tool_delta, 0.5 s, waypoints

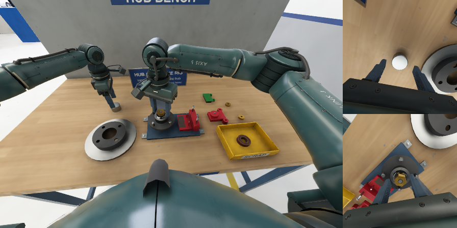R -40 312 318, 0 100 1, -91 -1 41, 47. L -284 353 433, -1 100 0, 28 0 -96, 68. Base. Head -5 46. Camera 412, 0 72 69, 100 0 0

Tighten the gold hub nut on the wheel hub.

R500501500500500382468 L500500500 B500500500
